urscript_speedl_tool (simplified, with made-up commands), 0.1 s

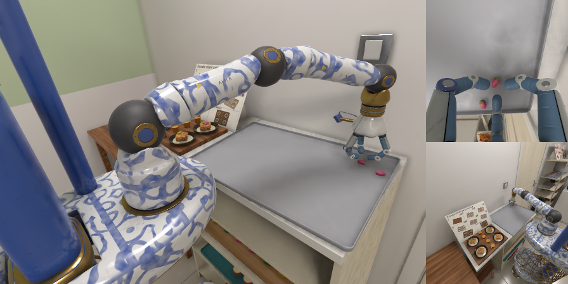R 435 433 632, 1 100 1, 98 -1 19, 28, tips 0 -22 132, 19 11 132, -19 11 133. Base. Camera 460, -5 46 89, 99 11 0

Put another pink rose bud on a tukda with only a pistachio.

speedl(in_tool([0.003, 0.000, 0.003, 0.01, -0.02, 0.01]), a=5)
rq_move(206)
set_thumb([0.000, 0.000, 0.000])
set_index([0.000, 0.000, 0.000])
set_middle([0.000, 0.000, 0.000])
set_base([0.000, 0.000, 0.00])
